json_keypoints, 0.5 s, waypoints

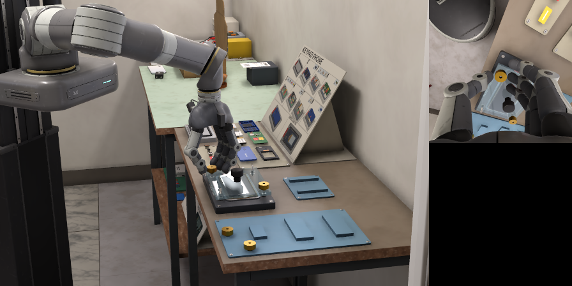R 433 174 863, 0 0 -100, 48 88 0, 30, tips 0 -28 176, 30 25 178, 0 25 178, -30 25 178. Camera 1349 -1352 1523, -48 81 -32, 86 50 -2
{"arm": {"points": [432.6, 173.4, 983.2, 420.9, 152.0, 863.1, 444.7, 195.5, 863.3], "thumb": [0.0, -27.6, 175.8], "index": [30.3, 24.7, 178.3], "middle": [0.0, 25.3, 178.0], "ring": [-30.3, 25.1, 177.8]}}

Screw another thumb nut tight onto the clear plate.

{"arm": {"points": [433.0, 173.6, 982.6, 437.8, 149.2, 862.6, 428.2, 198.4, 862.6], "thumb": [0.0, -27.7, 175.7], "index": [30.3, 25.0, 178.2], "middle": [0.0, 25.4, 178.0], "ring": [-30.3, 24.9, 177.7]}}
